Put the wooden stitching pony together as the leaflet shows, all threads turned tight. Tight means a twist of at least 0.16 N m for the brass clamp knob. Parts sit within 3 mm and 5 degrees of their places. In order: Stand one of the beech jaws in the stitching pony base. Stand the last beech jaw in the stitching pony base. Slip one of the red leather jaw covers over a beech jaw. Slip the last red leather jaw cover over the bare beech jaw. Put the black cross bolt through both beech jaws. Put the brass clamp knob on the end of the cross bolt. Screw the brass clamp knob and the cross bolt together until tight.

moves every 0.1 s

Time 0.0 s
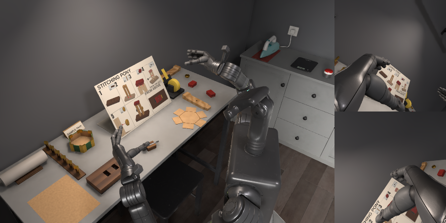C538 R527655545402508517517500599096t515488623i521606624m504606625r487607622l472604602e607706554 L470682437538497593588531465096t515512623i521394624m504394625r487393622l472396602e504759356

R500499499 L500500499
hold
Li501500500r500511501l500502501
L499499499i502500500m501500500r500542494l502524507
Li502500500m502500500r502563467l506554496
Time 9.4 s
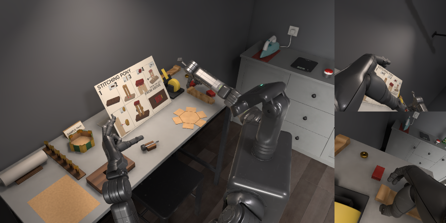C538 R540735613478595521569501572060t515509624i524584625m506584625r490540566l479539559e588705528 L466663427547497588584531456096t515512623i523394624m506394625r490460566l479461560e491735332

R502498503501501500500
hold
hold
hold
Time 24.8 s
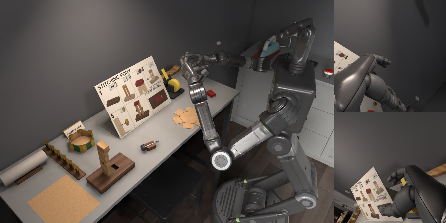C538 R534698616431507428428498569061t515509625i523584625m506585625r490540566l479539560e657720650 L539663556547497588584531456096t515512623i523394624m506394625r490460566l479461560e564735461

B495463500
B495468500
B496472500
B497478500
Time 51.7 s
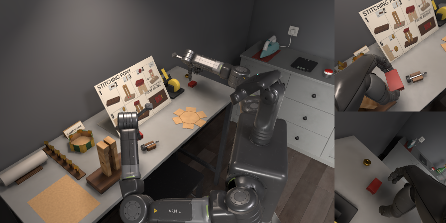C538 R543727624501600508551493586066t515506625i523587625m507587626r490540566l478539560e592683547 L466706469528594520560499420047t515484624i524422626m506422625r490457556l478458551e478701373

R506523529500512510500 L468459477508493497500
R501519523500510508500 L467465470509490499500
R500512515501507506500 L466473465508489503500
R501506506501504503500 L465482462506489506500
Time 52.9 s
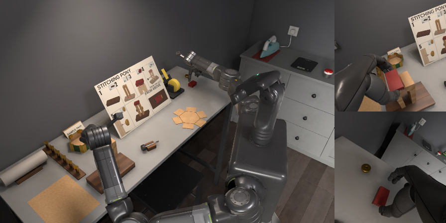C538 R544736635489599509564500577066t515506625i523587625m507587626r490540566l478539560e581686547 L437695445515592537575514435047t515484624i524422626m506422625r490457556l478458551e476699353

hold
hold
hold
hold
R500497498
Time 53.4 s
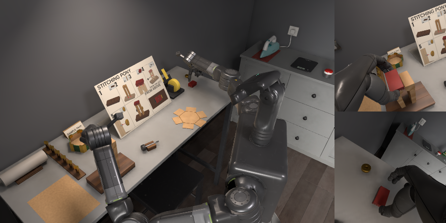C538 R544736635489599509564500577066t515506625i523587625m507587626r490540566l478539560e580686547 L437695445515592537575514435047t515484624i524422626m506422625r490457556l478458551e476699353

hold
hold
hold
R500511499 L499501498500499500500
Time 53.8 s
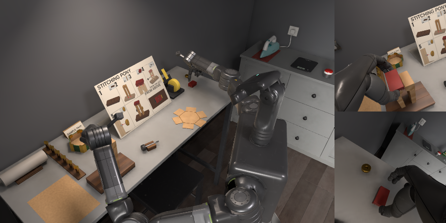C538 R544736635489599509564500577066t515506625i523587625m507587626r490540566l478539560e580686547 L437695445515592537575514435047t515484624i524422626m506422625r490457556l478458551e476699353

R500523499t500503500i500498500m499497500 L499504497
R500528498t500508500i500492500m499492500 L499505497
R500522498t500507500m500492500 L500504498
R500512498t500510499m500495499r500500499l500500499 L499502499
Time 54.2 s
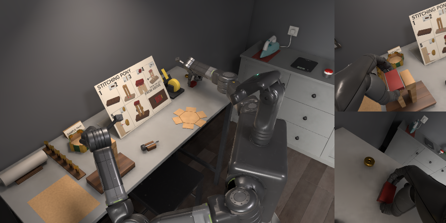C538 R543746635489599509564500577051t515513625i523580625m506580626r490540566l478539560e578690546 L436697445515592537575514435047t515484624i524422626m506422625r490457556l478458551e477700353

Rt500500499m500498500r500501500l501500500 L498500500500500499500
Rt500499500i500498500m500499500 L497500501498500497500
Rt501515498i500492499m500491498r500500499l500500499 L498500501496500495500t502480496
Rt502531494i499485498m500485496r500500497l500500497 L499502501494500493500
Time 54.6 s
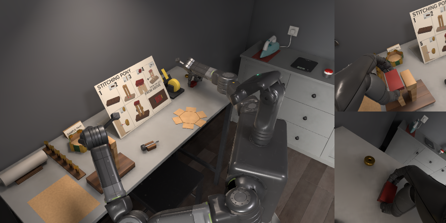C538 R543747635489599509564500577047t515515624i524578625m506578625r490540565l479539559e578691546 L435698445520592533576507435047t515484624i524422626m506422625r490457556l478458551e476699355

Rt503539489i499481496m499482494 L500503500494500493500
Rt503534491i498483497m499483495r500500497l501500497 L500506499
R501497498t503532492i498482497r500500497 L501507498
R501489498t502528493i499485497m500485496l501501498 L501507498
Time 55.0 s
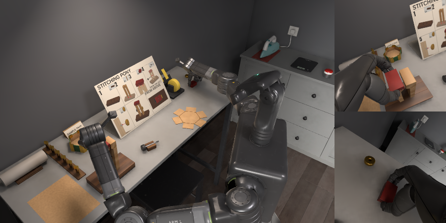C538 R543747635489599509564500577046t515516624i523578625m506577625r490540561l479539556e578691546 L435700446524593529576500435047t516484624i524422626m506422625r490457556l478458551e476697357

R501480498t502524495i500487498m500488497r500500497l500500498 L501505498
R501472498t501519496i500490498m500490498l500500498 L501503498
R501470498t501516498i499492499m500492499r500501497l500500498e501487502
R501479498t501514498i499493499m500493499l500501498e500489501
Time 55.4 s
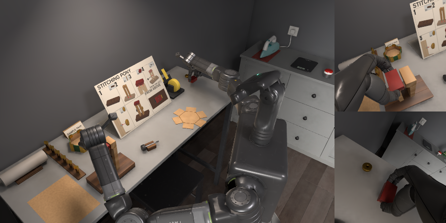C538 R543736635489599509564500577047t515515624i524577625m506577625r490541558l479540553e580687547 L435702445524593529576501435047t516484624i524422626m506422625r490457556l478458551e476699357

R501490498t501513498 L500499499
Rr499501499l500501499
Rt501516498i499492499m500492498l500501499
Rt501519497i499491499m500491498r500501499
R498493495500499500500t502520497i499490499m499490498r500501499 Lt500490499i500505500m500505499
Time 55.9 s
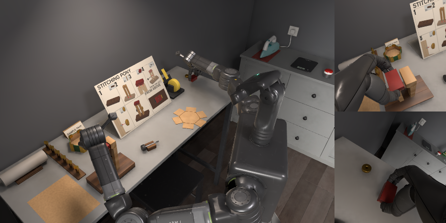C538 R543735635489599509564500577047t515515624i523577625m507577625r490542557l478541551e580686547 L435702445524593529576501435047t516484624i524422626m506422625r490457556l478458551e476698357

R494483490501497501500r500501499 Lt499500500i500501500m500501500
R490471483501494501500 Lt500501500i500499500m500499500
R487461477501492502500 Lt500501500i500498500m500498500
R482456472502490502500t501518497i500491499m500491498 Lt500501500i500497500m500497500
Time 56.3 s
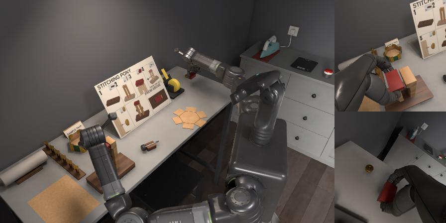C538 R539726630487599509558500581047t515515624i523577626m506577625r490543556l478542551e587683547 L435702445524593529576501435051t516486624i524420626m506420625r490457556l478458551e476698357

R479456468502489502500 Lt500502500i500497500m500497500
R477461463502489502500 L500493498t500508500i500493500m500493500r500500503l501502502
R475466459502489502500 L499481496r500501504l500501502
R473474457502490502500 L506473491r500502507l501502505
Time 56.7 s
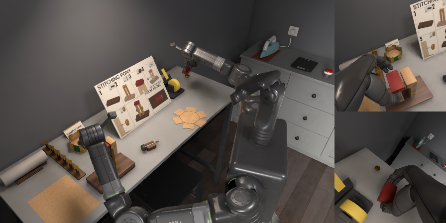C538 R530710616483598511545498589047t515515624i524577626m506577625r490543556l478542551e593680547 L435699445524593529576501435064t516492624i524413626m506414625r490458558l478459553e476697357

R471481454502490502500t501517498i499492499m500492498 L519473484502502500500t499501500l500500504
R470486452502490502500 L534482478503503501500r500499503l500501502
R470489451502490501500 L544495474505504501500r500500502l500500502
R470491451502490501500e493498501 L549509474504504500500r500500502
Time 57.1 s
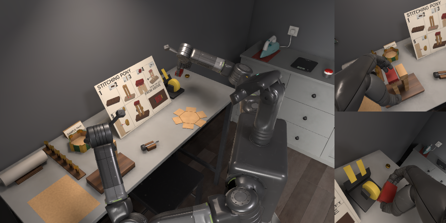C538 R518704598480597511533496594047t515515625i524577626m506577625r490543556l478542551e593680547 L446692438524592532574504433066t515494624i524412626m506413625r490459564l478460557e477698349

R469493450502489501500t500516497e489497500 L549519476504504500500
R469495451501489501500e487498500 L547524478503504500500r500501501l501500502
R469497453501489501500 L543527480503504499500r500501501
R468498453502489501500 L537525483502503499500
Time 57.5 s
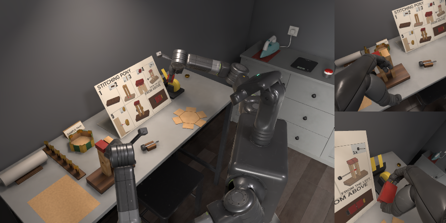C538 R505702578477597511518494598047t515515624i524577626m506577625r490543556l478542551e588679547 L465701429525590535570508429066t515494624i524412626m506413625r490460566l479461559e483709335

R468498452502488501500t501518497 L529519487502503499500
R467498452502488501500 L518511491
R467497453501488500500
R465496454502487500500e469497495 L502500498
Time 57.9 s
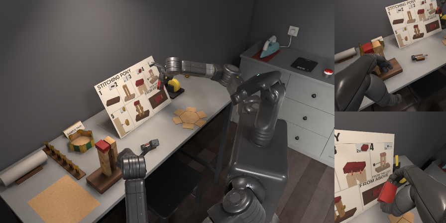C538 R491702559474596509502491600047t515515624i524577626m506577625r490543556l478542551e577680547 L473707426527589536569509428066t515494624i524412626m506413625r490460566l479460559e488714329

R465495455502487500500e470496494
R465495455502487500500e468498492
R466494454502487500500e464499489 L501499499
R468493454502487500500e466498488
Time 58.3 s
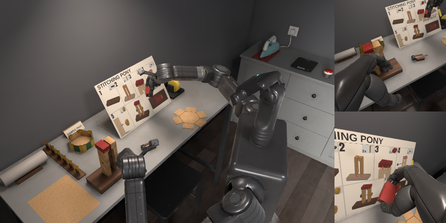C538 R477700541473596507484488598047t515515624i524577626m506577625r490543556l478542551e564679543 L473706426527589536569509428066t515494624i524412626m506413625r490460566l479460559e487714329

R469493452502487499500e466494486
R471492451502487499500
R472492450502487499500
R474494449501487499500
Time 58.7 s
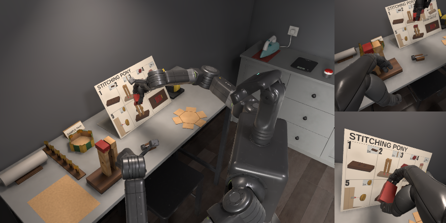C538 R464698521474596505466486593047t515515624i524577626m506577625r490543556l478542551e550677537 L473707426527589536569508428066t515494624i524412626m506413625r490460566l479460559e488714329

R476492448501488499500
R480492447501488499500e469491478
R483492447501488498500
R485492446501487498500
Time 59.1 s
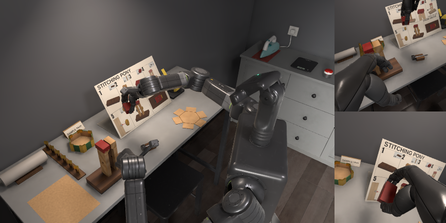C538 R455696500475597502450485585047t515515624i524577626m506577625r490543556l478542551e537675528 L473707425527589536569508428066t515494624i524412626m506413625r490460566l479460559e488714329

R486492444501487498500
R486492445501488498500
R486492446501489498500e474490468
R486491446502489498500e476487466
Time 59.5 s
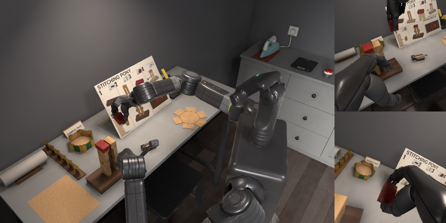C538 R449693478478598500436486575047t515515624i524577626m506577625r490543556l478542551e526672516 L473707425527589536569508428066t515494624i524412626m506413625r490460566l479460559e488714329

R487492446502489499500e478489465 Le500498498
R488494448501489499500
R489497455501491499500
R493505469501494499500
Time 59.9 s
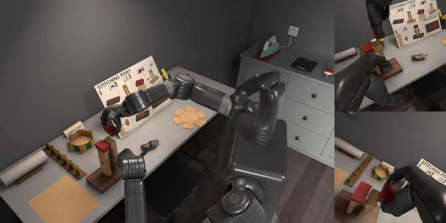C538 R444691457481598499425486565047t515515624i524577626m506577625r490543556l478542551e518668502 L473707425527589536569509428066t515494624i524412626m506413625r490460566l479460559e488713328

R497511485500497500500
R500512497
hold
hold
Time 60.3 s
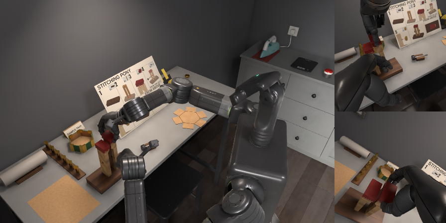C538 R442695452481598499424486563047t515515624i524577626m506577625r490543556l478542551e516671500 L473707425527589536569508428066t515494624i524412626m506413625r490460566l479460559e488714329

R502498501500500500500t502518497i499491499
hold
hold
hold
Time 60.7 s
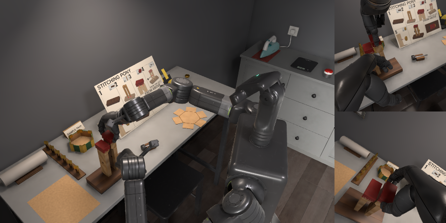C538 R442695452481598499423486563047t515515624i523577626m506577625r490543556l478542551e516671500 L473707425527589536569509428066t515494624i524412626m506413625r490460566l479460559e488714328

R502499502 L501499502
R502500503 L502499503
hold
R502499501
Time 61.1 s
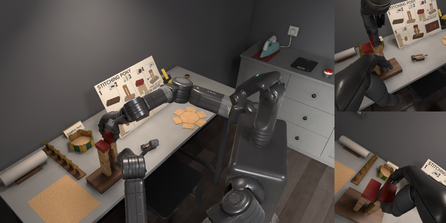C538 R443695453481598499424486563047t515515624i523577626m506577625r490543556l478542551e516671500 L473707426527589536569508428066t515494624i524412626m506413625r490460566l479460559e487714329

hold
hold
R502501500499499501500
R503503499
R503505500499499501500
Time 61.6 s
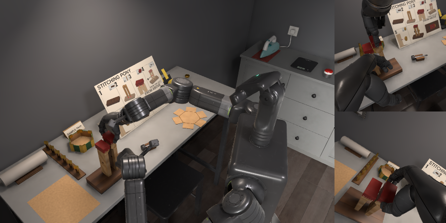C538 R443696453481598498423486562047t515515624i523577626m506577625r490543556l478542551e517672501 L473707426527589536569509428066t515494624i524412626m506413625r490460566l479460559e487714329

R502504500
R500502502
R498500503499500499500
R498500504497500497500
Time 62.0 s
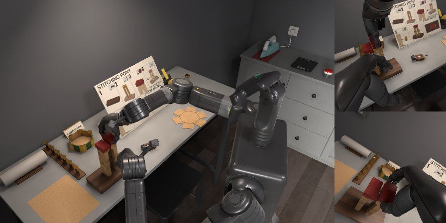C538 R442697453481598497423487562047t516515624i523577626m506577625r490543556l478542551e517673501 L473707426527589536569509428066t515494624i524412626m506413625r490460566l479460559e487714329

R499500503495500495500
R500502502494500494500
R500504502494500494500
R501506501496500495500
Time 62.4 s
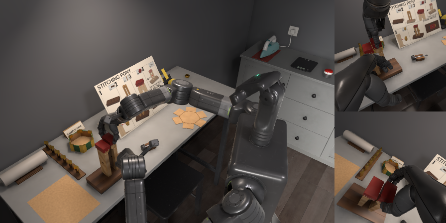C538 R442699453489599489422499563047t516515624i523577626m506577625r490543556l478542551e517674501 L473707426527589536569509428066t515494624i524412626m506413625r490460566l479460559e487714329

R501506501e500500501
R502506501
R502505501
R502503501
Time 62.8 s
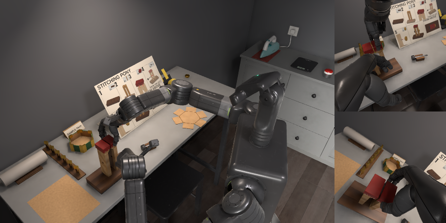C538 R442702453491599489422500563047t516515624i523577626m506577625r490543556l478542551e517674501 L473707426527589536569509428066t515494624i524412626m506413625r490460566l479460559e487714329

R501501501
hold
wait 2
Rt500513498i500494499m500494499 L502504511501501501500t500497500i500501500m500503500
Rt500505500i500498500m500498500 L502510523502503501500t500495500i500507500m500505500
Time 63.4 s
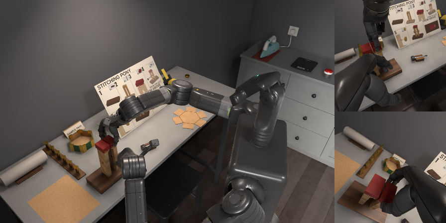C538 R442702453491599489422500563047t516515624i524578626m506577626r490543556l478542551e517675501 L473708428527589537568510427063t515492624i524413626m506414625r490460566l479460559e487714330

Rt500499500i500501500m500501500 L503516536503505500500t500495500i500510500m500505500
Rt500499500i500501500m500501500 L503520544504505500500t500495500i500503500m500505500
Rt500499500i500502500m500502500 L505522548505505501500t500496500i500504500m500505500
R502497501t500498500i500503500m500502500 L506523549505506501500t500496500m500504500
